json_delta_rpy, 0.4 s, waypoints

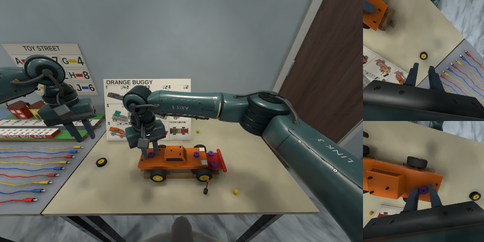R 405 110 90, 0 0 -100, -44 90 0, 26. L 419 320 159, 0 0 -100, -44 90 0, 27. Base. Head 0 35. Camera 117 0 433, 82 0 -57, 0 -100 0

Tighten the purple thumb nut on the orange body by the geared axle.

{"right": {"position": {"x": 0.2, "y": -0.2, "z": -1.0}, "rotation": {"roll": 0.0, "pitch": 0.0, "yaw": 43.1}}, "left": {"position": {"x": 0.1, "y": -0.1, "z": 0.3}}, "head": {"pan": 0.2, "tilt": 0.0}}
